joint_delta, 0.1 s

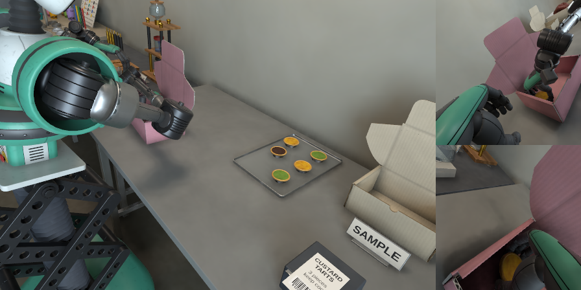R joints 67 4 -81 91 23 -84 73, 469 147 23, 0 1 -100, 98 18 0, 43, tips 15 15 124, 21 71 125, 4 75 125, -13 74 122, -28 70 109. L joints 8 40 28 119 87 -88 -30, 430 304 170, 12 -28 -95, -67 68 -29, 40, tips 14 -19 124, 21 -74 125, 4 -74 125, -13 -75 121, -28 -76 109. Torso joints 216. Base. Camera -153 -807 594, 62 56 -54, 70 -72 5

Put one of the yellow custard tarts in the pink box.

R515499499505514493504512t500493500i500511500m500508500r500510500l500512500 L499500500500500500499500t500500500i500500499m500500499l500500500 B500500500
